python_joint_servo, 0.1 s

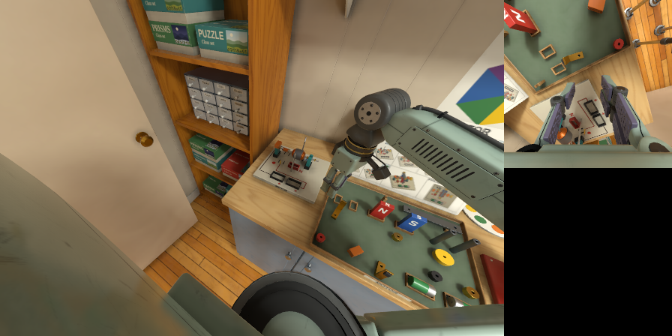R joints 64 103 -73 119 110 -97 -4, 623 -11 157, 1 1 -100, -89 46 0, 44. Torso joints 609. Base. Camera 225 42 560, 59 36 -72, 52 -85 0
arm.servo_j([1.117, 1.801, -1.271, 2.081, 1.918, -1.701, -0.067])
arm.gripper.move(0.044)
torso.move(0.609)
base.move(0.000, 0.000, 0.000)

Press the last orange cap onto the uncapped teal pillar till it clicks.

arm.servo_j([1.302, 1.755, -1.261, 2.191, 1.904, -1.706, -0.053])
